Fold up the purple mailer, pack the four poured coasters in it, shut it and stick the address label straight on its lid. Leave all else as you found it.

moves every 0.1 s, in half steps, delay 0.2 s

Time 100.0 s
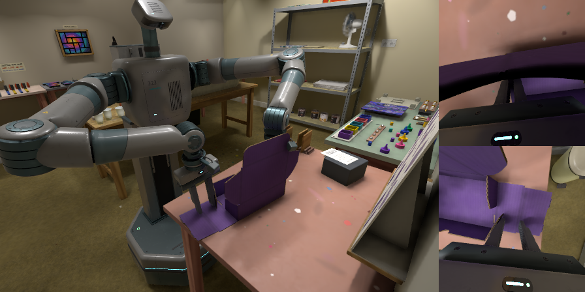C527 R488630387511599507418513445040e403552350 L544632416500600500417500444010e575531488

R548500550e562500513
R531500554e546496509
R516500549 Le495516484
R506502532
hold
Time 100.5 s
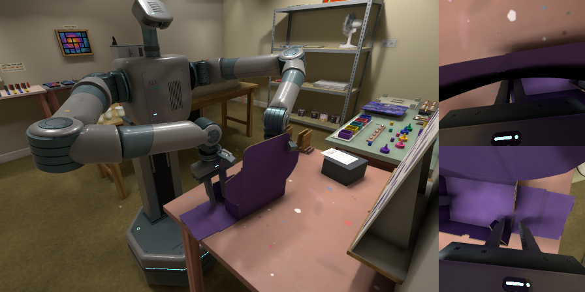C527 R497630396511599507418513445040e415551353 L544632416500600500417500444009e575531487

hold
hold
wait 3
R498500497
hold
hold
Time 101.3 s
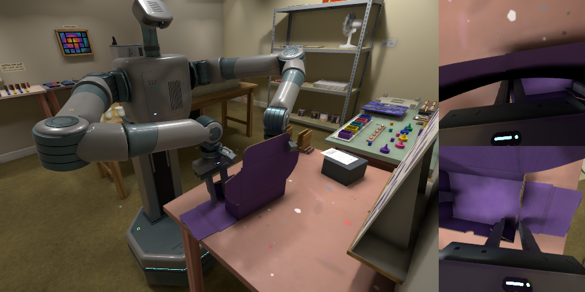C527 R497630398511599507418513445040e416551353 L544632416500600500417500444009e575530487

hold
R492502484500500500460
R483500468
R469500458502502499500
R459500457
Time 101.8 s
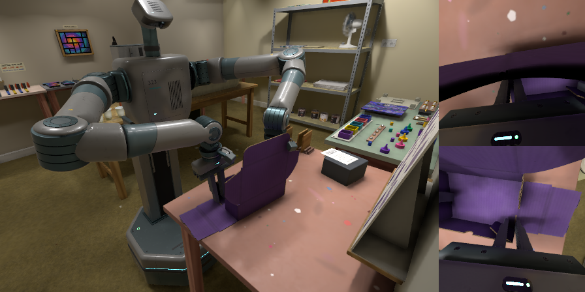C527 R496630396511599507417513445000e414551352 L544632416500600500417500444009e574530487

R449496456499502503500
R442490452495500508500
R432482436491500513500
R421480419489500516500
R417484405491500515500
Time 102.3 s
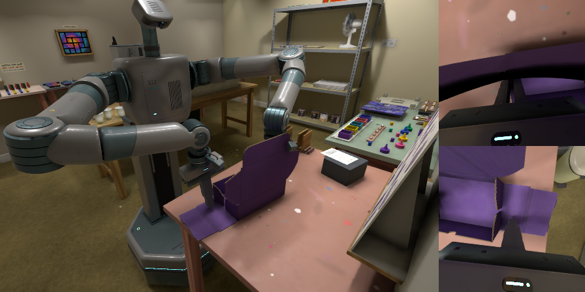C527 R485629387509599505417510445000e402549350 L544632416500600500417500444009e575531487

R418494403492500514500
R429502412495500510500
R445508431495500508500e454490498
R463516452496500505500e469498500
R479526471
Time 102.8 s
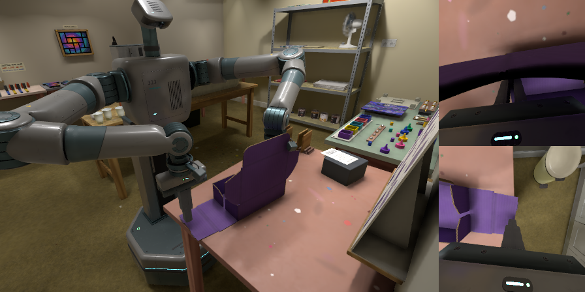C527 R469627367500600500416500445000e388546349 L544632416500600500417500444009e575531487

R492532486
R499536494
R501526497
R502514499
hold
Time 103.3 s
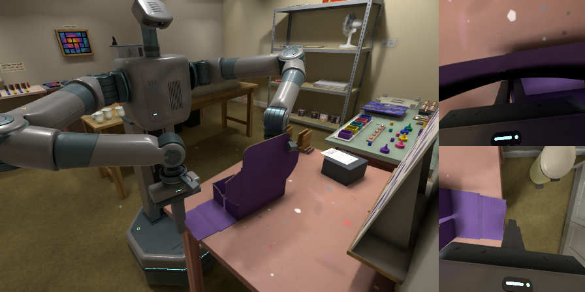C527 R467633365499600499416498445000e387549349 L544632416500600500417500444009e575531487

hold
hold
hold
hold
R503500501
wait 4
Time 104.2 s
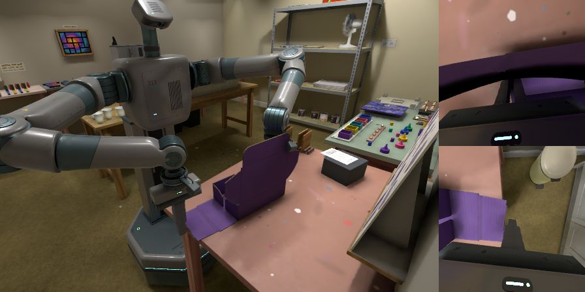C527 R467633365499600499416498445000e387549349 L544632416500600500417500444009e575531487

R504498502
R509494504
R518494510500498500500
R523498514
R519500512
R511500507502500499500
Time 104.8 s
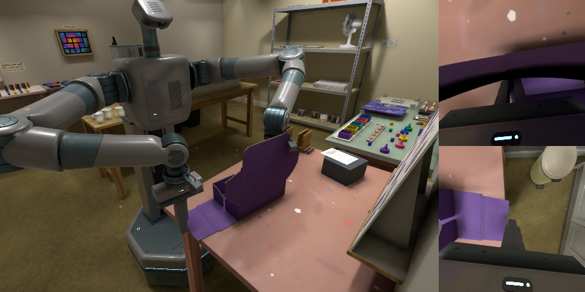C527 R470632366499600499417498445000e390548349 L544632416500600500417500444009e575531487

R511490507508500490500
R511480507513500480500
R515472509521500470500
R516466511524500464500
R520464513527500460500
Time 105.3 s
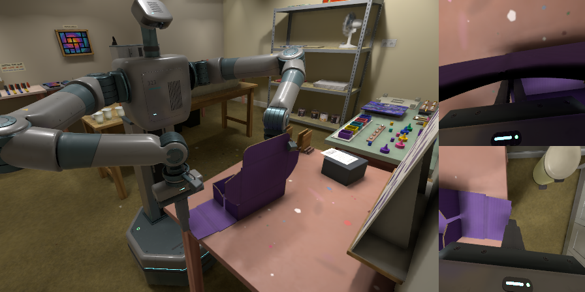C527 R470630367506600503417506445000e385549349 L544632416500600500417500444009e575531487

R524462516527500457500
R532464520528500459500
R536470524526500462500
R536486524516500473500e477512505
R531504519e498510501
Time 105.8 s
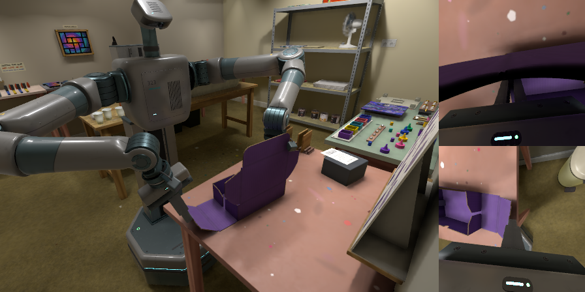C527 R475623370532592522423539449000e369553351 L544632416500600500417500444009e575531488

R526518515502500496500
R522528512
R514524508499500503500
hold
hold
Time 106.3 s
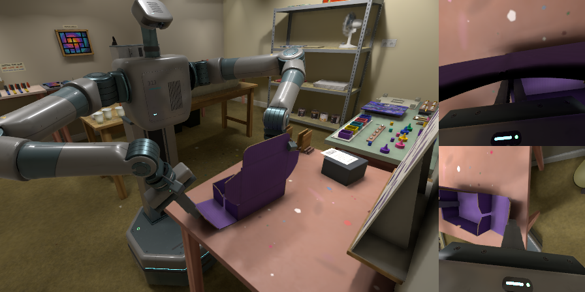C527 R480626373537590525425544450000e371555351 L544632416500600500417500444009e575531487

hold
R503488501503502493527
R507472503508500486500
R518460510513500480500
R534456521516500476500
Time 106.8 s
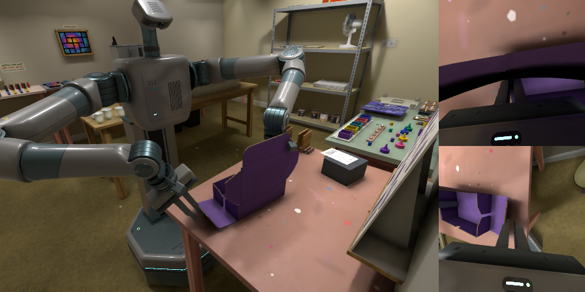C527 R480623373540588526427548451027e369555351 L544632416500600500417500444009e575531487

R551460532517500475500
R560466540517500475500
R567480543515500479500
R567492543511500484500e540520496
R563504541e551512494
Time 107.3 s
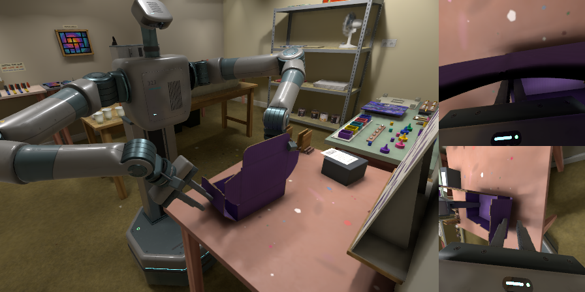C527 R489616379553577535436564457027e369558351 L544632416500600500417500444009e575531487

R557508535499500503500
R547512530488500519500
R535514523477500535500
R523520514466500547500
R510522505458502554500
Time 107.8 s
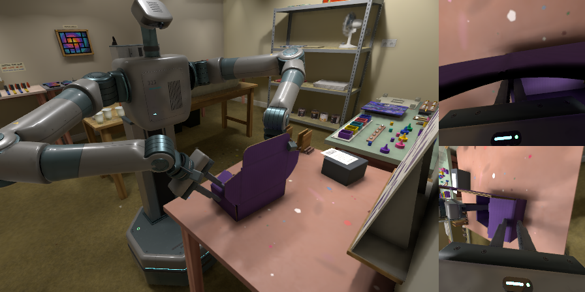C527 R500616387550580533434560456027e383556350 L544632416500600500417500444009e575531487

R504522500452504551500
R501522494444506547500e645426520
R499526491442506539500e635436527
R501532490446506534500e626452532
R502538492463504523500e599480530
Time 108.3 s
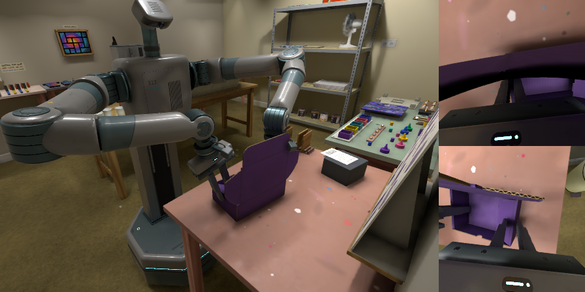C527 R502619388520598502419518445028e411542352 L544632416500600500417500444009e575531487

R500542493478502514500
R492532491487502506500
R484520486489502502500
R485508488491502501500
hold
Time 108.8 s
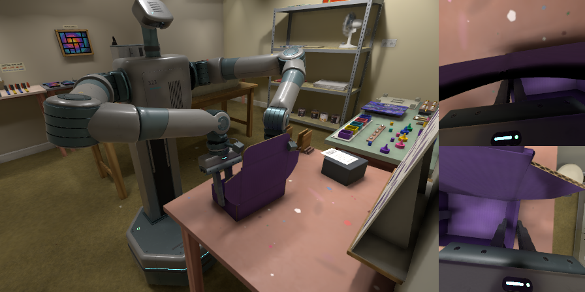C527 R502625387511598483417500445029e423540355 L544632416499600500417500444009e574531487

hold
R490506492
hold
hold
R490506492498500504471
hold
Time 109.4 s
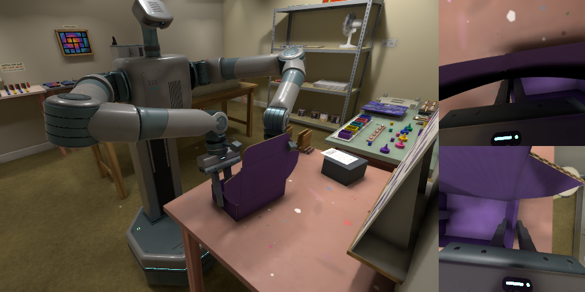C527 R501625387511598482416500445029e423540355 L544632416499600500417500444009e574531487

L499532503502500499500
hold
hold
hold
hold
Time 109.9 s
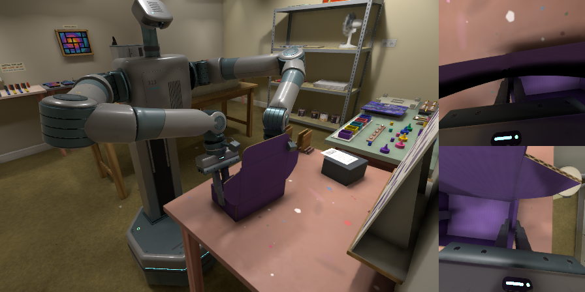C527 R501625386513598483416501445014e422540355 L543632416499600500417499444009e574531487

hold
R489506490494496501519
R483502487486490500500
R485486488471482495500
R496468493458474493500
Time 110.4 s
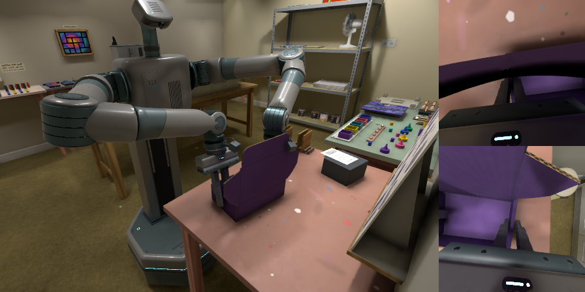C527 R499626385512597478418498442029e422539355 L543632416499600500417499444009e574531487

R501460497450462498500
R504462500449450508500
R507468500453442520500
R508474502457438529500
R510480501464436537500
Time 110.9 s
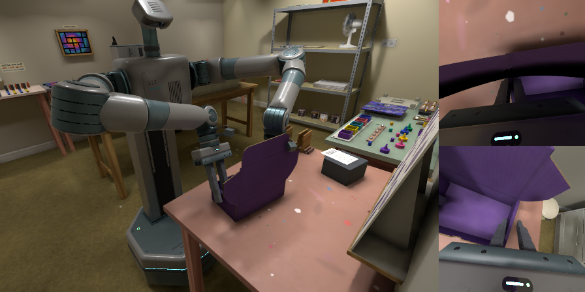C527 R500619385521586453440473424028e430532358 L543632416499600499417499444009e574531487

R508486502468436543500
R508492502476436548500
R508498502481438552500
R507504503484438554500
R507510503488440552500
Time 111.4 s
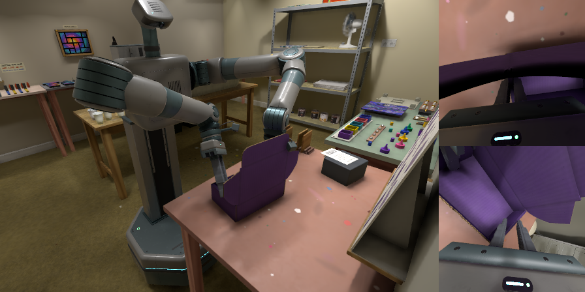C527 R502617386520582446486448416028e440522365 L543632416499600499417499444009e574531487

R504522502492454540500
R502534499495470526500
R499542498
R499548498503494505500
R498550497507498503500
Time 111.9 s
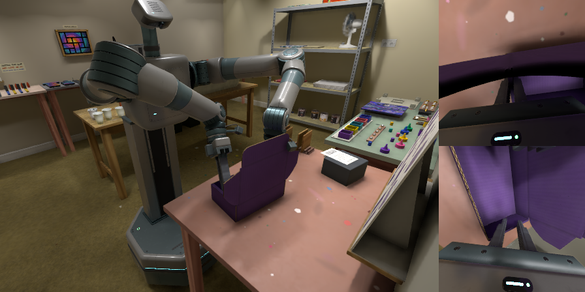C527 R503618387515582444523442422030e446518370 L543632416499600499417499444009e574531487

R498548497509498504507
hold
hold
hold
hold
R506530491514490510533
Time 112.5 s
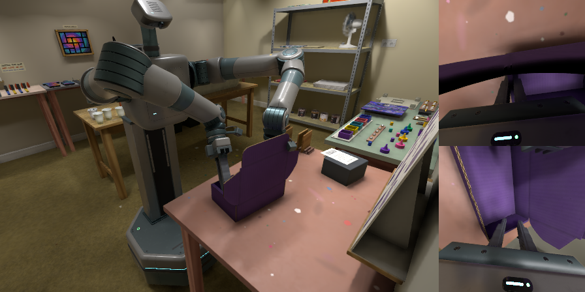C527 R503618387515579441523439424032e448519371 L543632416499600499417499444009e574531487

R510516486512482516500
R514496477508480516500
R507490489506484513500
R499492494503490508500
R490496495
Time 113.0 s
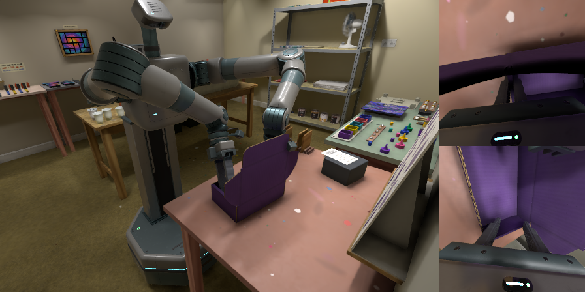C527 R505619385513583446536445425065e446518371 L543632415499600499417499444009e575531487

R489502493
R490508492
R490516492
R490524492
R490532492
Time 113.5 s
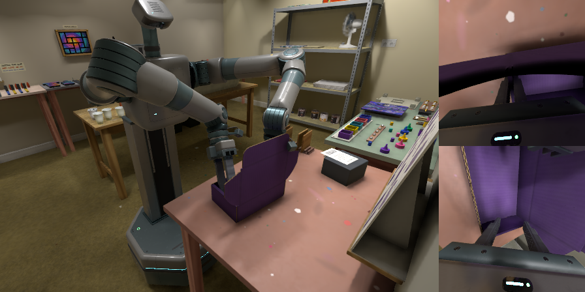C527 R504619385515584447537446425064e445517370 L543632415499600499417498444009e574531487

R492532491
R493538493
R493544493
hold
hold
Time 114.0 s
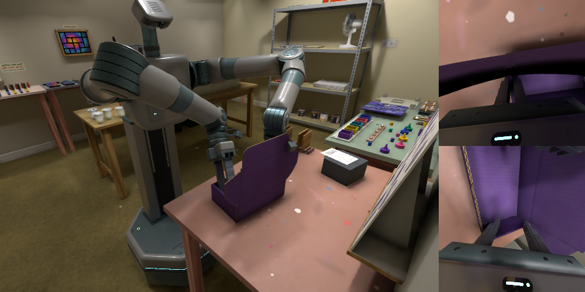C527 R504620385516581444536442427067e447519370 L543632415499600499417498444009e574531487

hold
hold
R490544492511496510500
R489546490511494510500
R487550491512492511500
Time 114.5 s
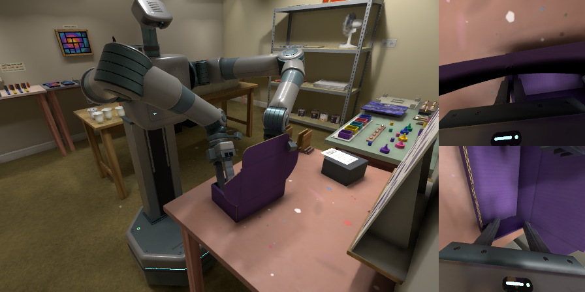C527 R504621385516580442535440428068e448520371 L543632415499600499417498444009e574531487

R486554490512492511500
R486554490
R489552490512496511507
hold
hold
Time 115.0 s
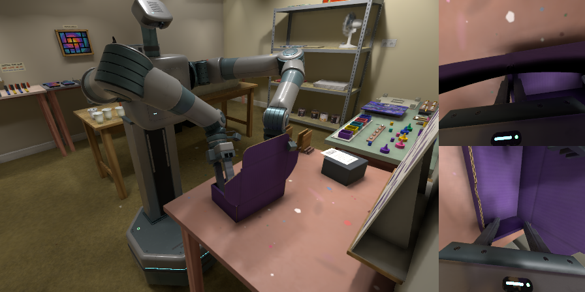C527 R504621385517579441537440429068e448520371 L543632415499600499417498444009e574531487

hold
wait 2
L502510503503502498540
R489548490 L501484502503502498540
R496532493515496509500 L497436495502500499540e494454506
R502512499516498507500e487492494 L497388488502500499540e490426511
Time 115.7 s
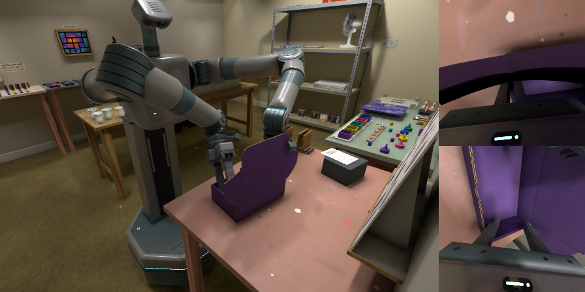C527 R504621385516579441537440430068e448520371 L544632416499600499417499444033e575531487

R509484504517502504500 L500368488502498499540e491420515
R516458507515506498500 L501382497502498499532
R516432507515514490510 L507410507499498498500
R507416507515524483500 L514432522496500498500
R491416501526536477490 L525458541492500495500
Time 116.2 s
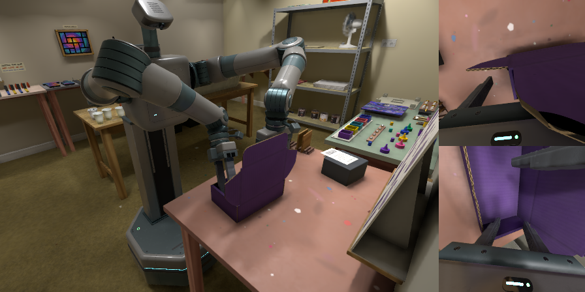C527 R506617385514584447536446424075e445514371 L544610414500600500418500443117e573517490

R479424492534548472500 L539476558490498492500
R467442481538564470500 L562490584485496488500e534492611
R460460473535576473500 L580494606482496486500e537498647
R454476472534586479500 L594494625478496483500e537508680
R453484470530592484500 L599492636478496483500e530526696
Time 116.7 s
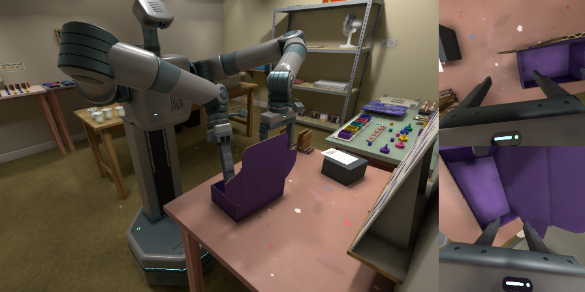C527 R502602383514591461495462408065e429509364 L554604427506599492419500442117e579513510

R451490471529594486500 L601492640478496483500e518538706
R450492470528594488500 L601492640478496483500e502552711
R451492471529594486500 L598492634477496482500e485564707
R453492470529594486500 L591492627479496482500e472572697
R453492470529594486500 L575492604483496485500e467568655
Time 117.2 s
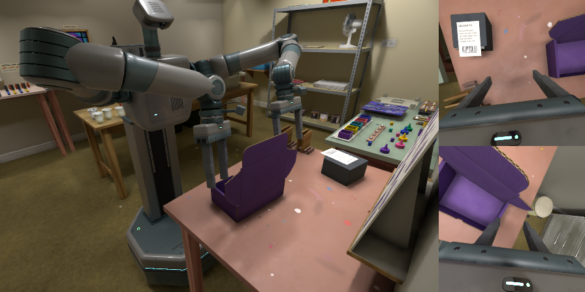C527 R493599377503597476434484427065e416511358 L576603456518595475420499440117e582521554

R455492469529594486500 L556494578488496489500e469554616
R457490468529594486500 L531496546
R459490464528594488500
R461488461528596488500e424514488
R463488452526596489500
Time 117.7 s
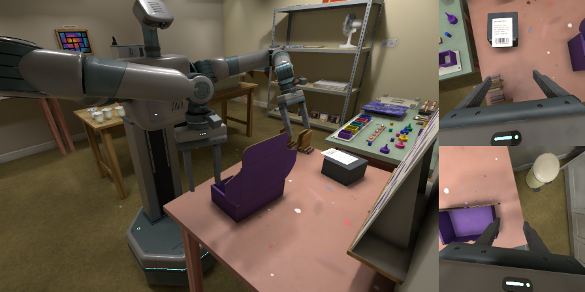C527 R485597371503600494403502478065e400515354 L587602471525591467421499438117e576532578

R466486439524596492500
R468486423520594495500
R473486399516594499500
R476488383511592503500e478502499
R483490390508578505500e496498500
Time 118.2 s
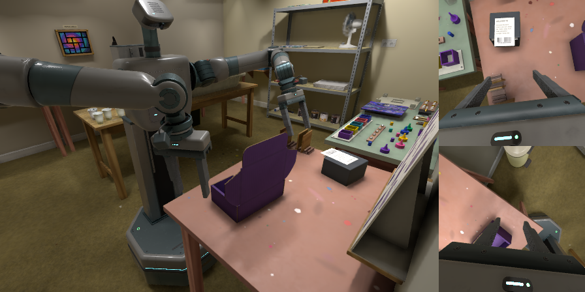C527 R478594357511599508415505552065e386518353 L587602472526591467421500438117e576532578

R487490411505560504500e507496500
R491494447504536502500
R494496475501518502500
hold
hold
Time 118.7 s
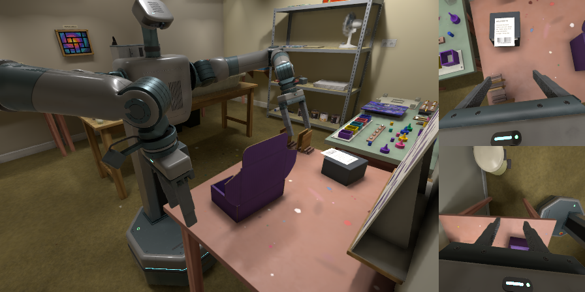C527 R475593340511599508442500581065e385517353 L587602471526591467421500438117e576532578

hold
hold
hold
R497498502 L499498503
hold
hold
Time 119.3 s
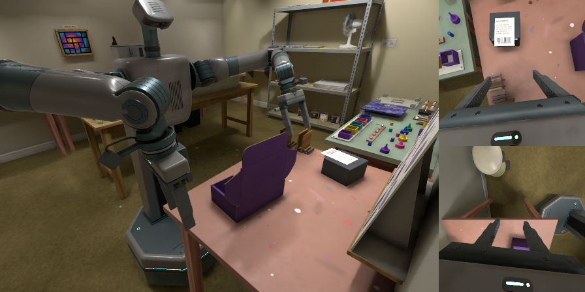C527 R475593340511599508443500582065e385517353 L587602471526591467421500438117e576532578

R497498502
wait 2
B496500503
L497498502 B483500511
L495496503 B467501521
B454501529
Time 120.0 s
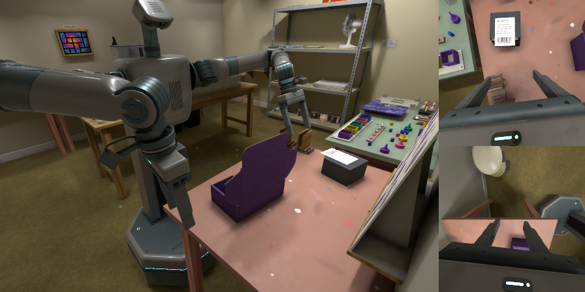C527 R476593340511599508443500582065e385517354 L587602473526591468422500438117e573532582

B450501531
B455500529
B469501521
B487500510
hold
